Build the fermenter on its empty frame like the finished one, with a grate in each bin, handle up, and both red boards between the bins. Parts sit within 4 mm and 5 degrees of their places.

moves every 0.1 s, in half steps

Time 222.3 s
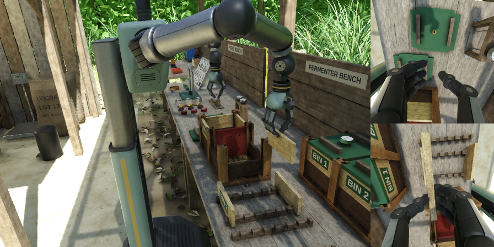C522 R578600467496600496401495486007t500486644i523511646m500511647r477511646e532502423 L542617651499600500599500516024t500522645i523480647m500480647r477480647e483517683

R487478608e547476569
R489482610e545468579
R487488610498500498500e544472586
R487492610e544488590
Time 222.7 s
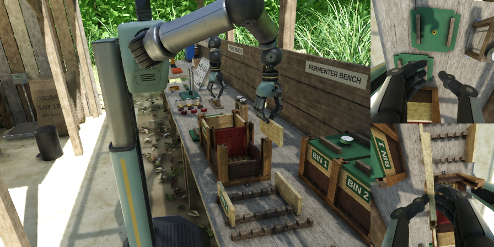C522 R575596495496600494401495486007t500486644i523511646m500511647r477511646e541496439 L542617651499600500599501516024t500522645i523480647m500480647r477480647e483517683

R485496610e540498590
R487496608500500500500
R488498604e528492599
R490502593498500500500e519484596
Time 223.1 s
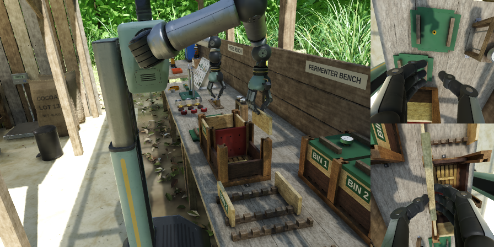C522 R573596518496600493401495486007t500486644i523511646m500511647r477511646e549494459 L542617651499600500599501516024t500522645i523480647m500480647r477480647e483517683

R491508565e513494571
R494512538
R496510513
R498504500502500498500
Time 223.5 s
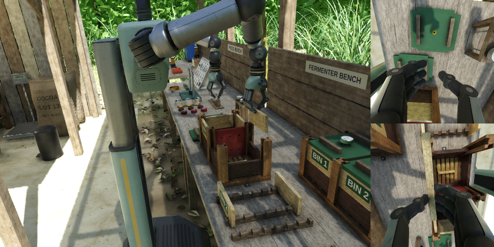C522 R573599526496600492401495486007t500486644i523511646m500511647r477511646e551494470 L542617652499600500599501516024t500522645i523480647m500480647r477480647e483517683

hold
hold
hold
R494502503498500502500
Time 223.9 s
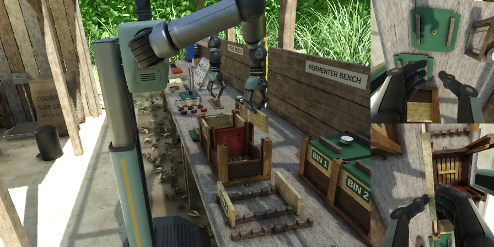C522 R573599526496600492401495486007t500486644i523511646m500511647r477511646e551494469 L542617651499600500599500516024t500522645i523480647m500480647r477480647e483517683

R493508505
R494512503
R498512498
R497516496
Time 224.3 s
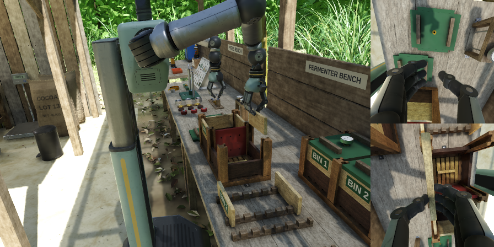C522 R572602527495600492401494486007t500486644i523511646m500511647r477511646e552496471 L542617652499600500599501516024t500522645i523480647m500480647r477480647e483517683

R498518498
R497520505
R497524507
R496524501504498501500
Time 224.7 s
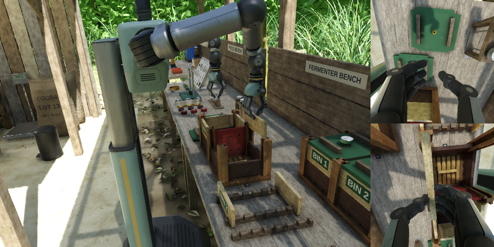C522 R572607528495600492401494486007t500486644i523511646m500511647r477511646e553499473 L542617651499600500599500516024t500522645i523480647m500480647r477480647e483517683

R497524494508498501500
R499530492510500500500
R499540492511500502500
R499550496
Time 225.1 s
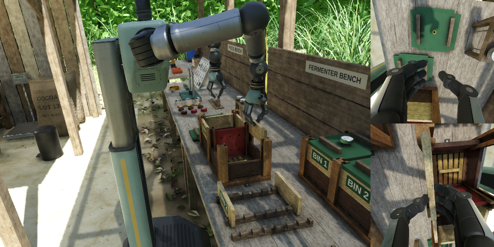C522 R572615526494600498401494485007t500486644i523511646m500511647r477511646e553505468 L542617651499600500599500516024t500522645i523480647m500480647r477480647e483517683

R498556498
R496550501
R496536501
R496524501
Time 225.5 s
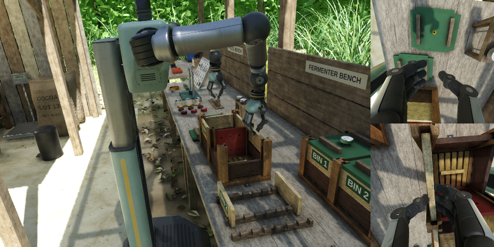C522 R572624526494600498401493485007t500486644i523511646m500511647r477511646e555512469 L542617651499600500599501516024t500522645i523480647m500480647r477480647e483517683

R498516500
Re501502508
hold
Rt500529484m500482492r500484493
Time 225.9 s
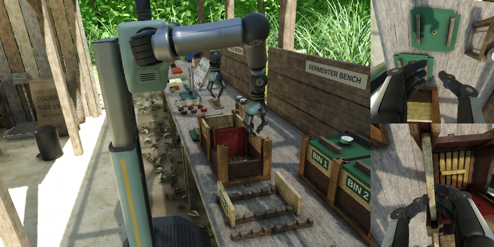C522 R572626526494600498401494485007t500486644i523511646m500511647r477511646e555513470 L542617651500600500599500516024t500522645i523480647m500480647r477480647e483517683

hold
R496502501t500522489i500487495m500486494r500488495
R496500501t500508497i500496498m500495498r500496498
Rt500499500i500501500m500501500r500501500
hold
Rt500499500m500501500r500501500
Ri500501500
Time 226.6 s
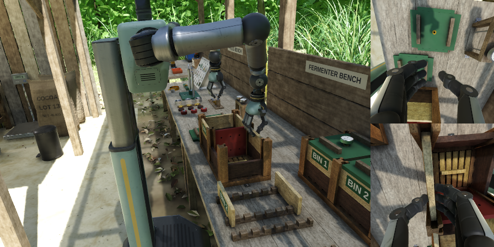C522 R572626526494600498401494485012t500484644i523513647m500513647r477513646e555513470 L542617651499600500599501516024t500522645i523480647m500480647r477480647e483517683

R498494498t500498500i500503500m500503500r500503500
R498478498t500496500i500504500m500504500r500504500
R497460496r500503500
R491444485i500504500m500504500r500503500
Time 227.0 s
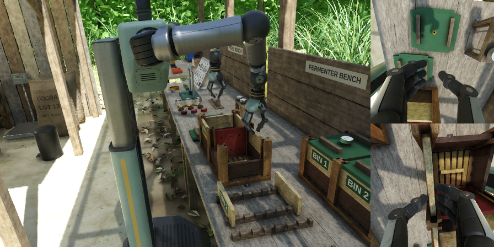C522 R572622527494600498401494485018t500481645i523516647m500516647r477516646e554510469 L542617652499600500599501516024t500522645i523480647m500480647r477480647e483517683

R483436471t500499500
R468452447
R454474425r500501500e477472429
R446490412
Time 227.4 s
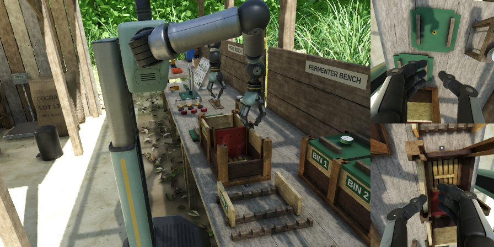C522 R566612516494600498401494485021t500480645i523519647m500519647r477518646e550502457 L542617652499600500599501516024t500522645i523480647m500480647r477480647e483517683

R443496407
R440498405
R441498407
R441500407e446512404
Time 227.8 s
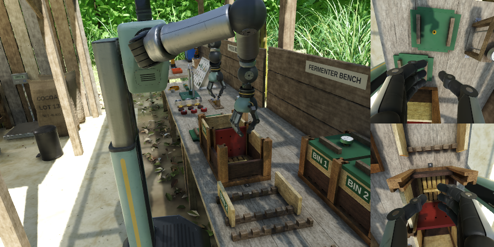C522 R553612496494600499401494485021t500480645i523519647m500519647r477518646e541502436 L542617651499600500599501516024t500522645i523480647m500480647r477480647e483517683

R443500409500500500500e438526401
R441506405
R443512407
R446530414e423540422
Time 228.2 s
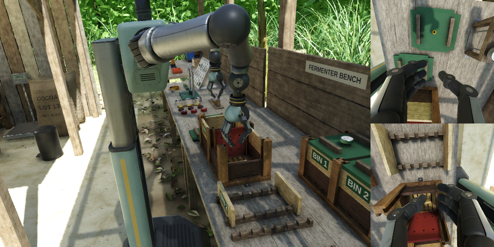C522 R541613476495600499401495485021t500480645i523519647m500519647r477518646e525507416 L542617651499600500599500516024t500522645i523480647m500480647r477480647e483517683

R449548420500500500500e421558431
R455564429e425568442
R460574436e433564455
R464576443e440556470
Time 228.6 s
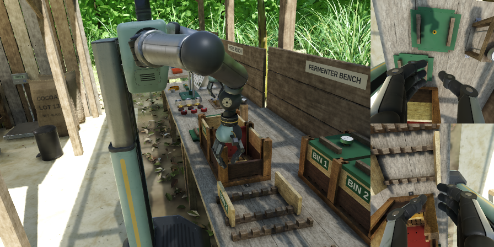C522 R531627461494600499401494485021t500480645i523519647m500519647r477518646e508521403 L542617651499600500599501516024t500522645i523480647m500480647r477480647e483517683

R469570453e449546478
R478554467
R487536482
R495518495
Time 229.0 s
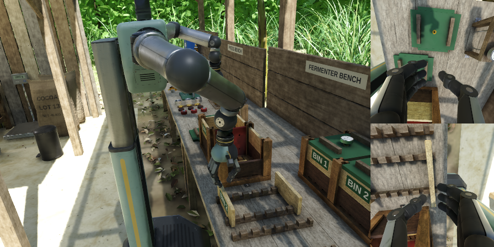C522 R526639453495600499401494485021t500480645i523519647m500519647r477518646e501527400 L542617651500600500599500516024t500522645i523480647m500480647r477480647e483517683

R496506499
R498500500
hold
hold
hold
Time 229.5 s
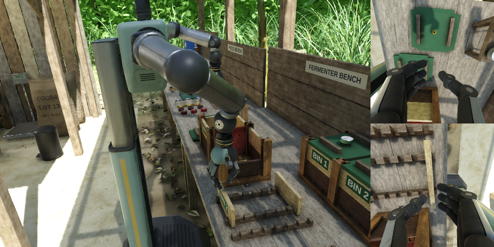C522 R526640453495600499401495485021t500480645i523519647m500519647r477518646e500528399 L542617651499600500599501516024t500522645i523480647m500480647r477480647e483517683

R500510498502500500500
R499522494
R499528494
R499528496502498500500
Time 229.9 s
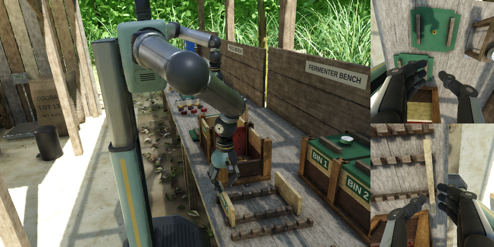C522 R526644452495600499401495485021t500480645i523519647m500519647r477518646e501529400 L542617651499600500599500516024t500522645i523480647m500480647r477480647e483517683

R498524498
R496520499t500501500i500498499m500497499r500499500e498516500
R498512498t500504500i500494499m500494499r500496500
R498506498i500495500m500494500
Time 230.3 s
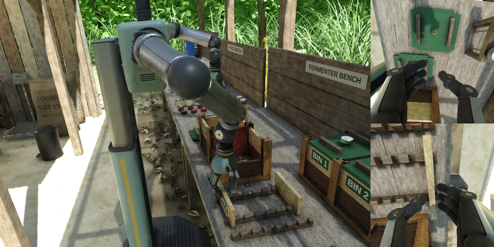C522 R526648452495600500401495484019t500481645i523517646m500517646r477518646e501532400 L542617651499600500599501516024t500522645i523480647m500480647r477480647e483517683

Rt500504500i500496500m500495500r500496500
R498500500t500504500i500496500m500495500r500495500
Rt500504500i500495500m500495500
Rt500499500m500499500r500495500
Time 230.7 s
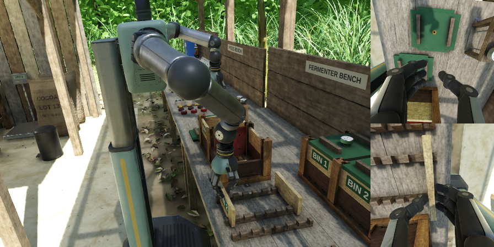C522 R526649452495600500401495485011t500484645i523513647m500512647r477513647e501532400 L542617651499600500599500516024t500522645i523480647m500480647r477480647e483517683

Rt500501500i500500499m500499500r500499500
Rt500513495i500495498m500493497r500495498
Rt500525487i500490495m500487494r500490495
Rt500532482i500484493m500483492r500485493
